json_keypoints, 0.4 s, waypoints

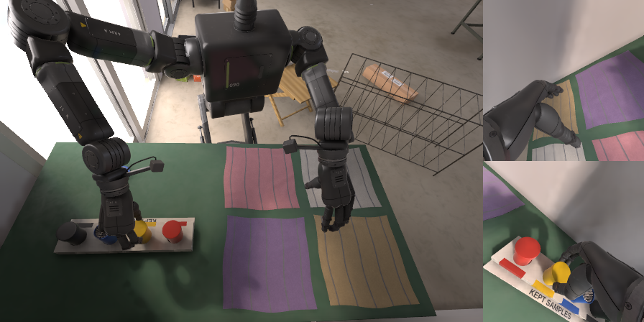R 499 -406 908, 0 0 -100, 99 -14 0, 41, tips 15 17 124, 24 73 125, 7 74 125, -10 43 56, -22 42 51. L 576 59 986, -1 0 -100, -100 0 1, 96, tips 15 12 123, 21 -106 124, 4 -106 125, -13 -107 122, -28 -104 102. Base. Camera 739 -220 1529, -52 19 -83, 26 96 6
{"right": {"points": [499.1, -406.6, 1028.2, 468.9, -401.9, 908.2, 529.3, -410.8, 908.2], "thumb": [15.2, 17.3, 124.5], "index": [24.2, 72.9, 125.1], "middle": [6.7, 73.7, 125.0], "ring": [-10.4, 43.0, 56.1], "little": [-22.2, 42.1, 50.7]}, "left": {"points": [577.2, 58.8, 1106.3, 518.5, 58.6, 986.6, 634.5, 58.9, 985.9], "thumb": [15.1, 12.0, 123.1], "index": [21.1, -105.7, 124.2], "middle": [4.0, -106.2, 125.3], "ring": [-12.5, -106.9, 121.6], "little": [-28.1, -104.4, 102.2]}, "base": [0.0, 0.0, 0.000]}

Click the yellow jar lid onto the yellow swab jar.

{"right": {"points": [499.6, -406.7, 1024.5, 476.8, -403.2, 904.5, 522.6, -409.9, 904.5], "thumb": [19.5, 57.3, 110.4], "index": [21.5, 51.9, 119.2], "middle": [5.4, 53.5, 117.7], "ring": [-10.7, 42.4, 55.9], "little": [-21.8, 42.1, 50.6]}, "left": {"points": [577.0, 58.9, 1106.3, 518.3, 58.7, 986.7, 634.3, 59.1, 986.0]}}
